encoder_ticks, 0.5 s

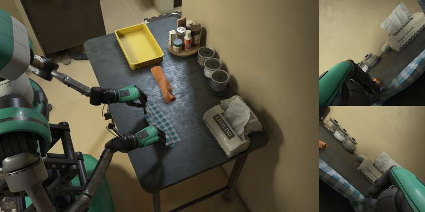R joints 7 46 -34 124 -20 -47 58, 496 -162 71, 52 -1 -85, 84 16 51, 0, tips 15 39 125, 21 50 126, 4 50 125, -13 47 122, -28 49 109. L joints 22 29 -55 116 -30 -63 60, 496 36 70, 52 1 -85, -85 15 -51, 0, tips 16 -36 125, 23 -50 126, 4 -51 126, -13 -47 122, -28 -49 109. Torso joints 241. Base. Camera 278 -775 1127, 21 58 -79, 93 -37 -2
2127,2568,1660,3458,1822,1511,2703,0,15,39,125,21,50,126,4,50,125,-13,47,122,-28,49,109,2303,2377,1424,3372,1707,1333,2736,0,16,-36,125,23,-50,126,4,-51,126,-13,-47,122,-28,-49,109,241,0,0,2048

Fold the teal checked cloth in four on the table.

1971,2533,1686,3440,1542,1600,2858,0,16,55,119,20,40,122,4,47,124,-13,47,122,-28,50,109,2210,2394,1383,3352,1493,1379,2867,0,17,-55,119,20,-40,122,5,-45,123,-13,-47,122,-28,-50,109,241,0,0,2048
